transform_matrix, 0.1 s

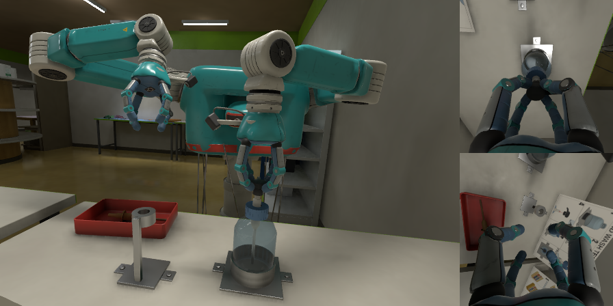R 391 -253 280, 44 3 -90, 73 -59 34, 54, tips 0 -34 123, 34 0 123, 0 34 123, -34 0 123. L 490 -35 184, 1 0 -100, -84 -54 -1, 22, tips 0 17 122, 18 0 122, 0 -19 122, -18 0 122. Base. Camera 863 -124 309, -98 9 -19, 8 100 5
right matrix: 0.522 0.729 0.444 0.391 0.803 -0.595 0.032 -0.253 0.288 0.340 -0.895 0.280; gripper: 0.054; thumb: 0.000 -0.034 0.123; index: 0.034 0.000 0.123; middle: 0.000 0.034 0.123; ring: -0.034 0.000 0.123
left matrix: 0.536 -0.844 0.010 0.490 -0.844 -0.536 0.002 -0.035 0.004 -0.010 -1.000 0.184; gripper: 0.022; thumb: 0.000 0.017 0.122; index: 0.018 0.000 0.122; middle: 0.000 -0.019 0.122; ring: -0.018 0.000 0.122
base: 0.000 0.000 0.000

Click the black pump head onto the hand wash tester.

right matrix: 0.522 0.729 0.443 0.393 0.803 -0.595 0.033 -0.253 0.287 0.339 -0.896 0.280
left matrix: 0.536 -0.844 0.004 0.490 -0.844 -0.536 0.006 -0.034 -0.003 -0.006 -1.000 0.187; gripper: 0.007; thumb: 0.000 -0.009 0.105; index: -0.016 0.000 0.097; middle: 0.000 0.017 0.096; ring: 0.017 0.000 0.096
